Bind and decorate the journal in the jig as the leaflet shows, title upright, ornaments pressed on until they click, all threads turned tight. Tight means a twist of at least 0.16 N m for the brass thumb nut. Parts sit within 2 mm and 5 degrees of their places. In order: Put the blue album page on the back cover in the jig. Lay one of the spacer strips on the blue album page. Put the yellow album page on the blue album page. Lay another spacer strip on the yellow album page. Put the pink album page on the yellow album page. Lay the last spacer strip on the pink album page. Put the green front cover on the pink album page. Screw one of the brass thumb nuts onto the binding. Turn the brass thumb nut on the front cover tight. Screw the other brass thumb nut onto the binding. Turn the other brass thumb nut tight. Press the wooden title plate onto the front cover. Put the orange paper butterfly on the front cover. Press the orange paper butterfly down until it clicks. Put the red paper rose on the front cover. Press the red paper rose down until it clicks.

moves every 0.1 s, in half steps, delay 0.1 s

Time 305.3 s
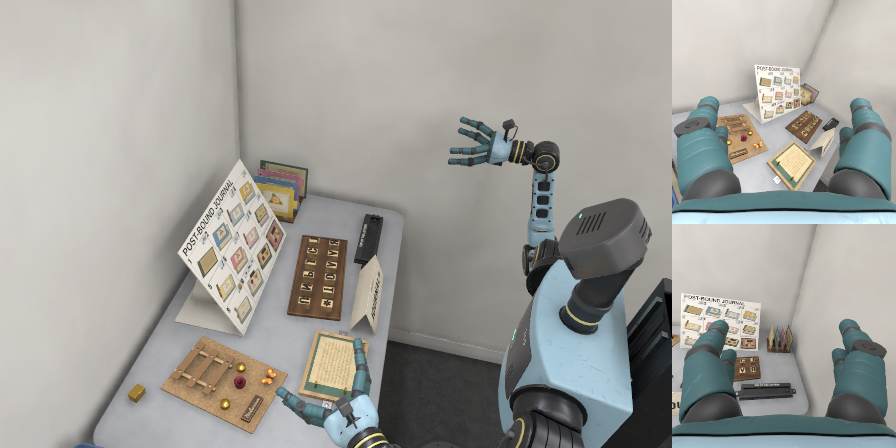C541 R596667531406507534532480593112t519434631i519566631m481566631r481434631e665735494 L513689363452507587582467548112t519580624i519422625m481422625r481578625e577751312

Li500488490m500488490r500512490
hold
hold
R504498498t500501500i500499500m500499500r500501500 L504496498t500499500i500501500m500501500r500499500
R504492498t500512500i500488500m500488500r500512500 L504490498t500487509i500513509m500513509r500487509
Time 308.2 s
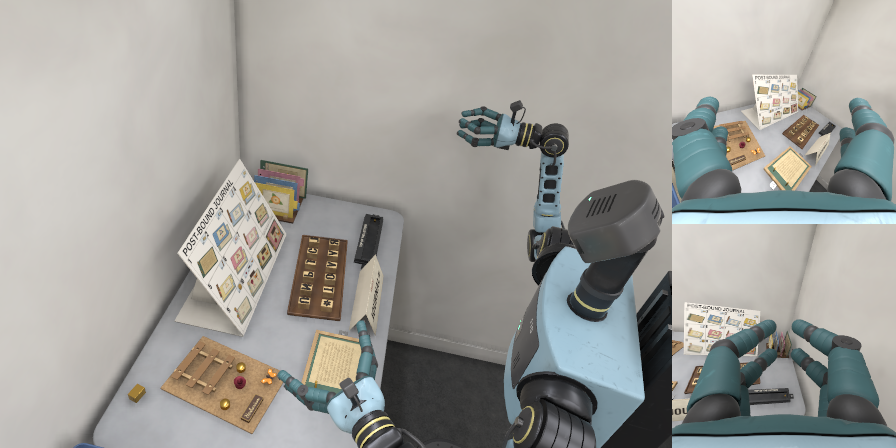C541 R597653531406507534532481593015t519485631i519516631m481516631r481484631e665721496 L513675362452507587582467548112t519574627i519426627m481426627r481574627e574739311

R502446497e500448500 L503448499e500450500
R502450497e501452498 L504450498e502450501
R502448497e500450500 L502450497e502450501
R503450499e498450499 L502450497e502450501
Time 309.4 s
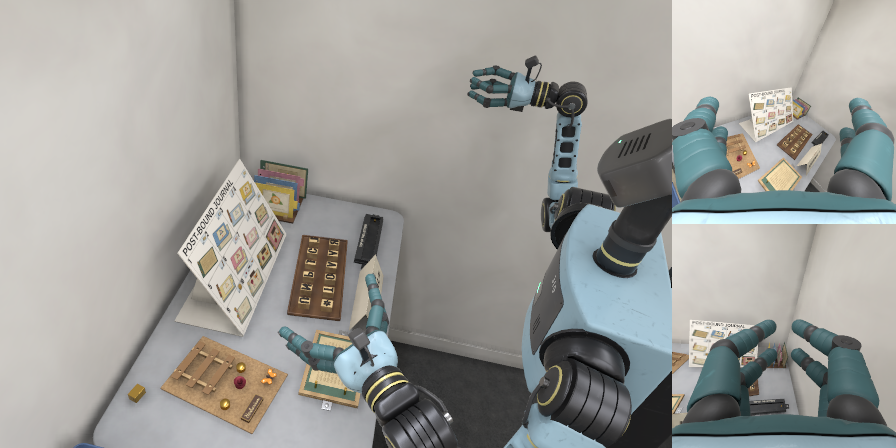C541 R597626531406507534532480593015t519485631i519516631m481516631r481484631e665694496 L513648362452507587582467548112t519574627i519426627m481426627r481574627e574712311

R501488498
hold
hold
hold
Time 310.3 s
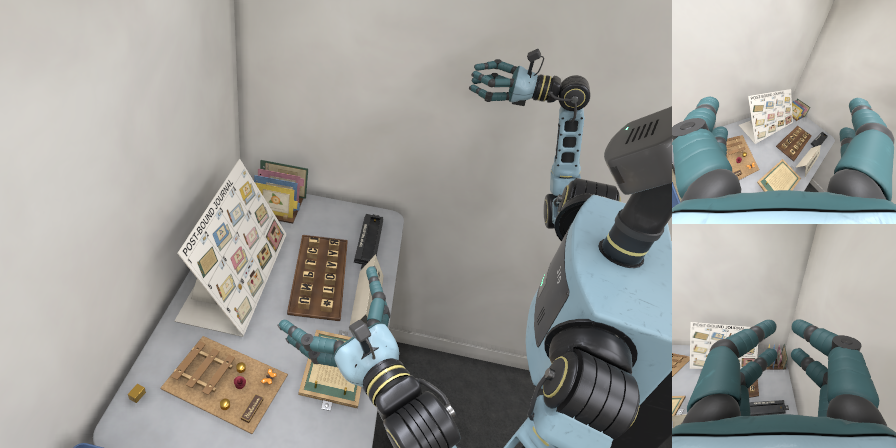C541 R597623531406507533532481593015t519485631i519516631m481516631r481484631e665691495 L513645363452507587582467548112t519574627i519426627m481426627r481574627e576708312

R461488459458472525500e504500498
R448484445438462532500e505500499
R442476432416452538500e505500499
R442470428393442538500e505502499
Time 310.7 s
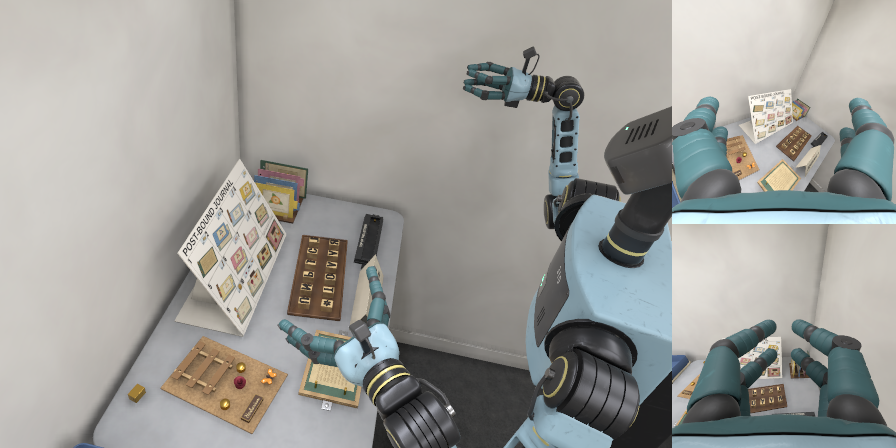C541 R590621525402501519519505598015t519485631i519516631m481516631r481484631e666691495 L513645363452507587582467548112t519574627i519426627m481426627r481574627e576708312

R446464430370432539500e504500498
R451462440346424536500e505502496
R458460460324418531500e505502496
R464466491302412525500e507504495
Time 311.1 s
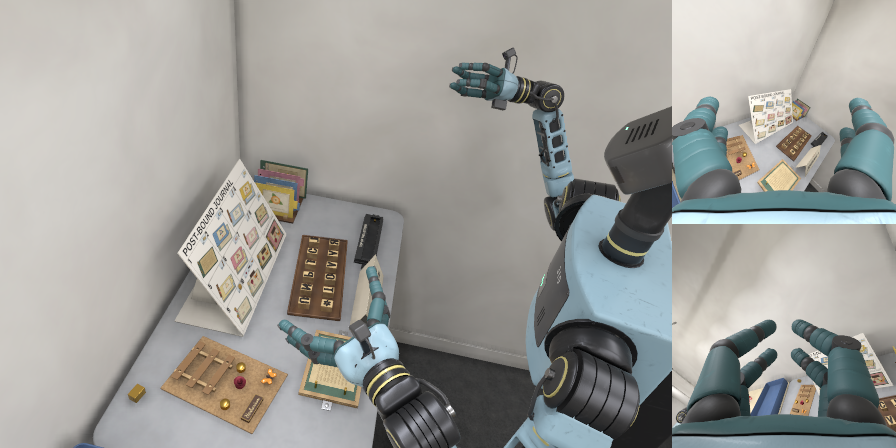C541 R580615512403480488477569568015t519485631i519516631m481516631r481484631e666691495 L513645362452507587582467548112t519574627i519426627m481426627r481574627e576708312

R464480530283406517500e507502495
R458508570270404512500e507502495
R446546607258404509500
R435598631251410508500
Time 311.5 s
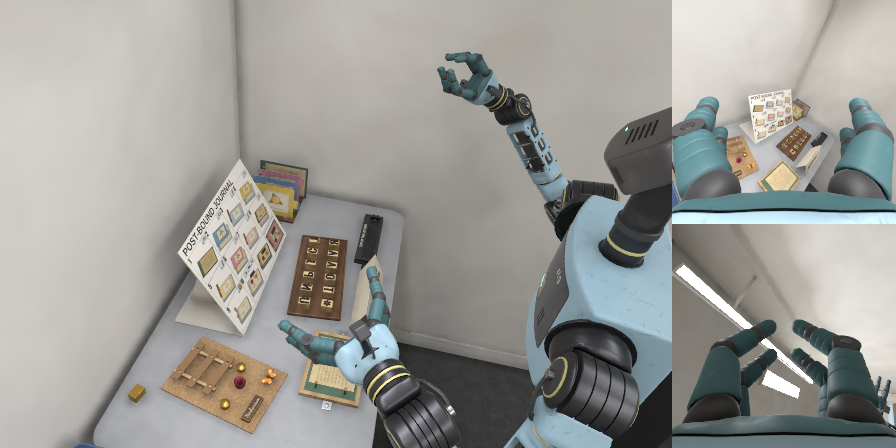C541 R573610515417447485463574443015t519485631i519516631m481516631r481484631e668691494 L513645362452507587582467548112t519574627i519426627m481426627r481574627e576708312

R427658640246422510500
R424716629246436510500
R431766601250454507500e514500492
R446796563258474505500e515496495
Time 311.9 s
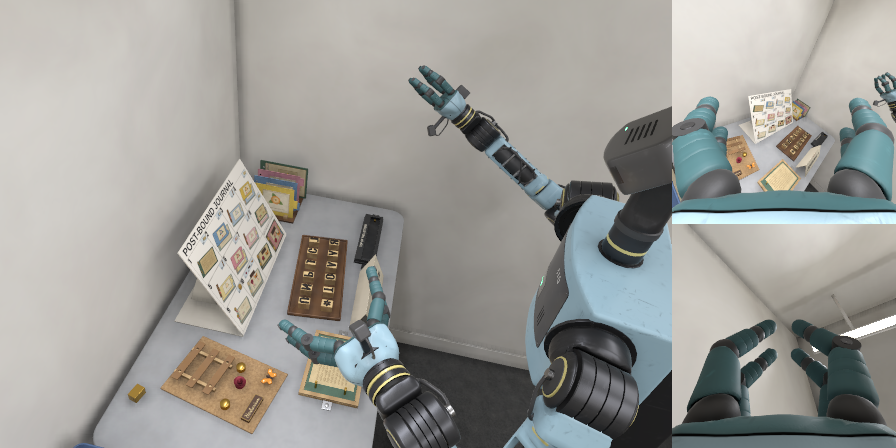C541 R561633539417451528507441419015t519485631i519516631m481516631r481484631e669692493 L513645363452507587582467548112t519574627i519426627m481426627r481574627e576708312

R467804525272494501500e513494498
R492786491289512499500e507494499
R509750468314526495500e502494504
R519702455338532493500e496494507
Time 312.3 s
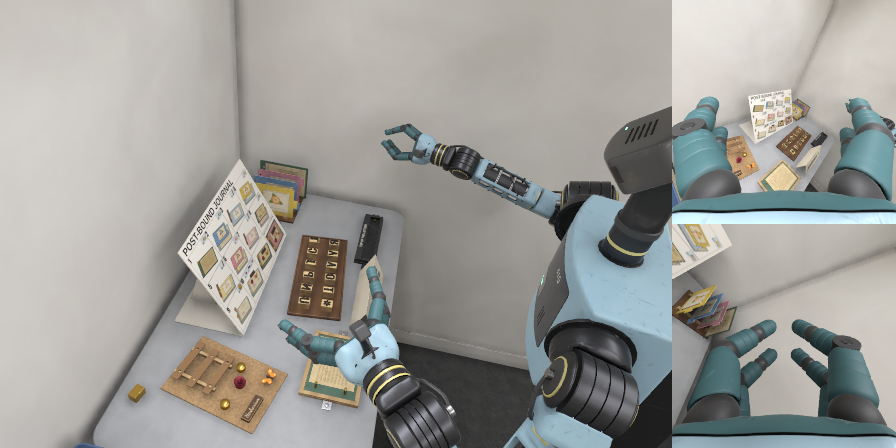C541 R553685547414510550515411543015t519485631i519516631m481516631r481484631e671692491 L513645362452507587582467548112t519574627i519426627m481426627r481574627e576708312

R521656452363536493500e492496509
R520612454389534492500e490496510
R517578462416530494500e490496510
R512550470441522494500e491496508
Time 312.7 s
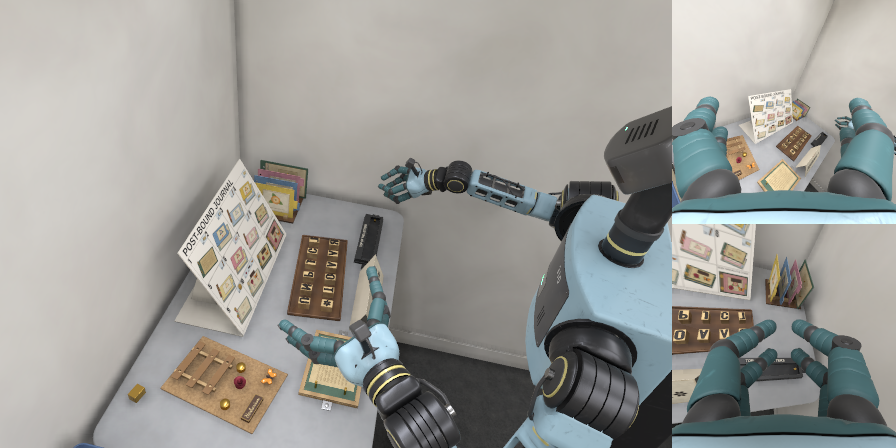C541 R556717539424553538528475593015t519485631i519516631m481516631r481484631e670692492 L513645362452507587582467548112t519574627i519426627m481426627r481574627e576708312

R508530482465514496500e494496506
R505512491483506497500e495498504
hold
hold
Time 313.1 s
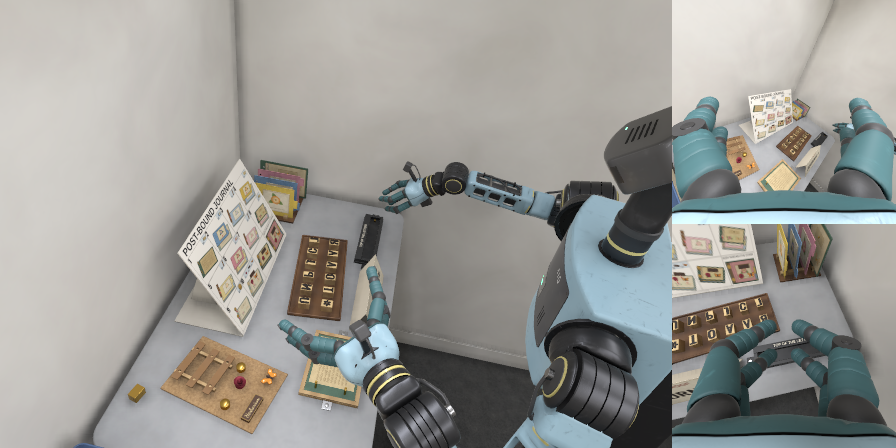C541 R558724535429564529538499593015t519485631i519516631m481516631r481484631e669692493 L513645362452507587582467548112t519574627i519426627m481426627r481574627e576708312

R501498498
hold
L503498499
L506494506503504502500
L511486520509512505500e501500498
L519474543520522509500e504500498
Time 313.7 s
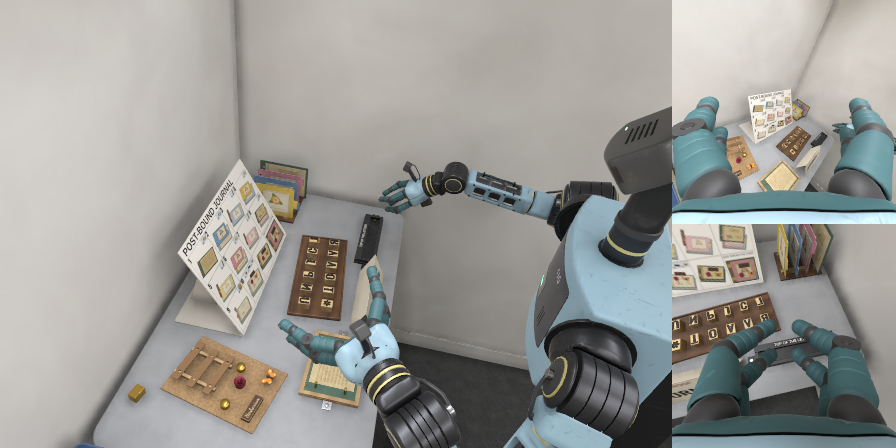C541 R558724535429564529537500593015t519485631i519516631m481516631r481484631e669692493 L513645363452507588582467547112t519574627i519426627m481426627r481574627e576708312

L531460563533532512500e505500496
L542446577547540511500e506502497
L544436580562544505500e508502498
L535432573576542492500e510504499
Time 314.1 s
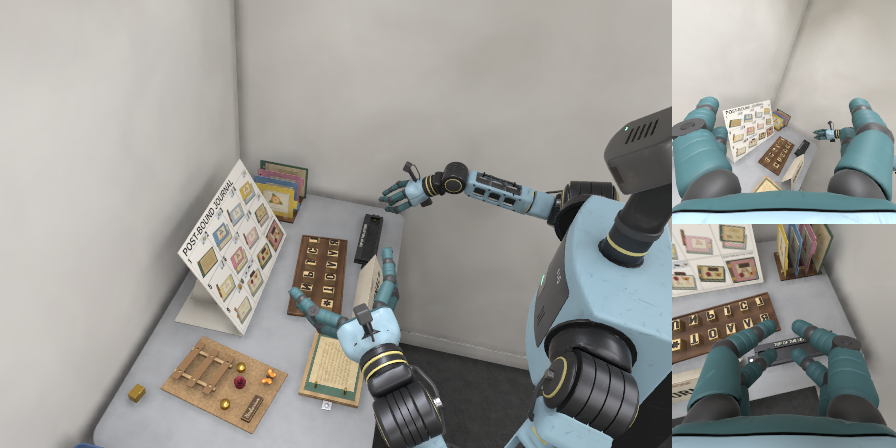C541 R558725535429564529537500593015t519485631i519516631m481516631r481484631e669692493 L518638373467490594590466527112t519574627i519426627m481426626r481574627e576708311

L512442560587536473500e513504498
L479468548589524452500e515506497
L438512545584510426500e520506497
L401576552565496401500e520506497
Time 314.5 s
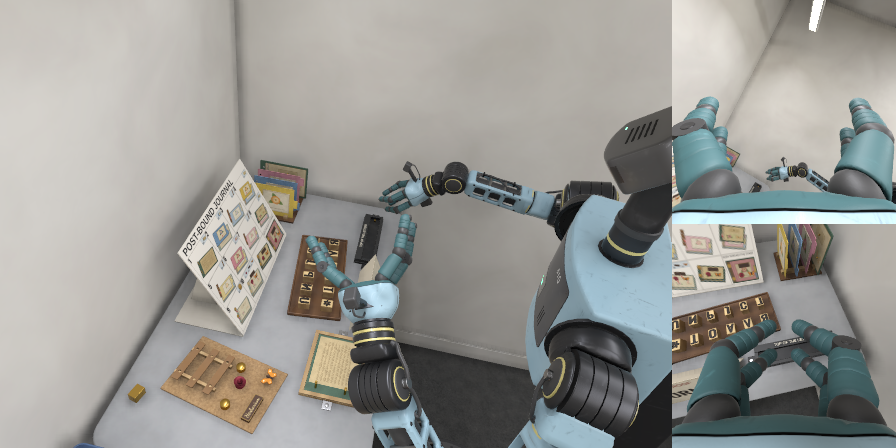C541 R558725535429564529537500593015t519485631i519516631m481516631r481484631e669692493 L521627385484449584587453487112t519574627i519426626m481426626r481574627e578709310

L385654568541486380500e523506497
L398736587510482365500e523506492
L437804598481482360500e520502489
L486828593454484370500e508498491
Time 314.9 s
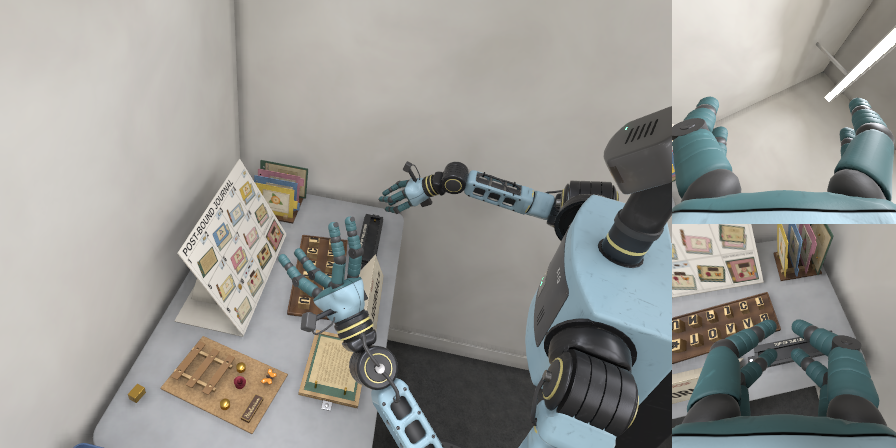C541 R558725535429565529537500593015t519485631i519516631m481516631r481484631e669692493 L502647395445448565545416470112t519574627i519426626m481426626r481574627e581710311

L531818575434488389500e494496494
L565786548423496408500e481492496
L584748522423504424500e477492496
L590704503429508439500e478492499
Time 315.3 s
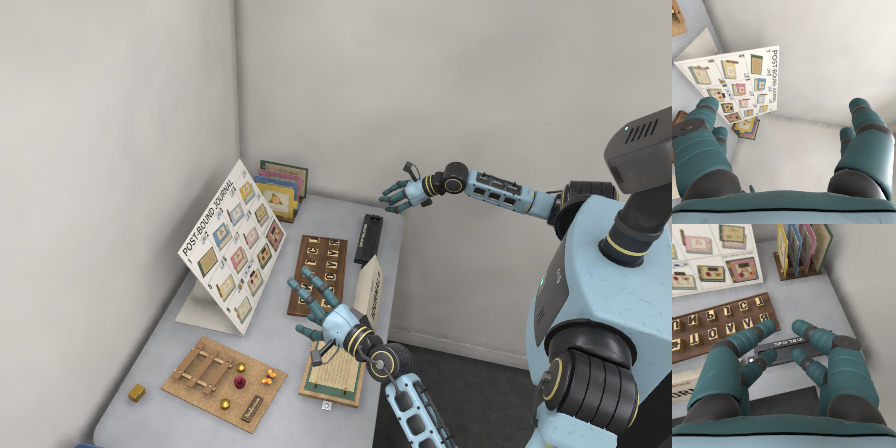C541 R558725535429564529537500593015t519485631i519516631m481516631r481484631e669692493 L503703410425516565480402501112t519574627i519426626m481426626r481574626e583710310

L584658490440510452500e481494501
L568610486455508465500
L544564488473506478500
L523528492
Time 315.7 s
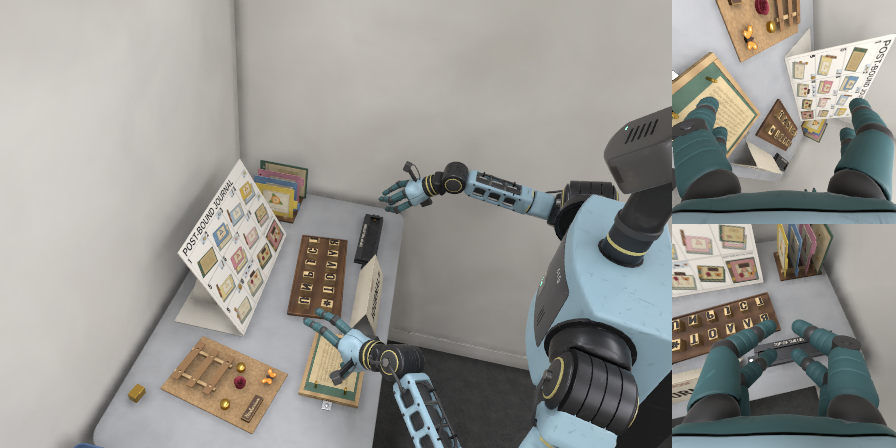C541 R558725535429564529537500593015t519485631i519516631m481516631r481484631e669692493 L517735409440559553453420536112t519574627i519426626m481426626r481574626e581709310

hold
hold
hold
hold
